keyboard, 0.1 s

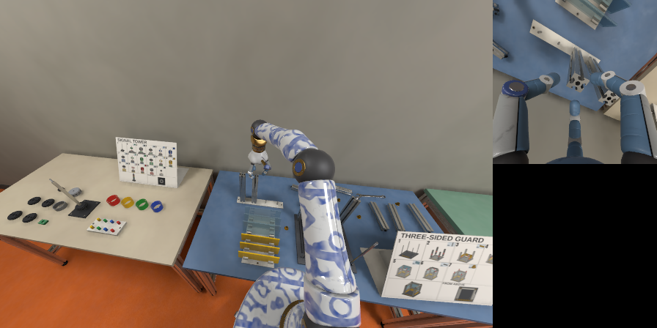R 54 594 589, 0 100 0, -99 0 16, 50, tips 0 -33 147, 29 17 146, -29 16 146. Base. Camera 854, 0 67 74, 100 0 0

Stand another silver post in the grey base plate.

> x1
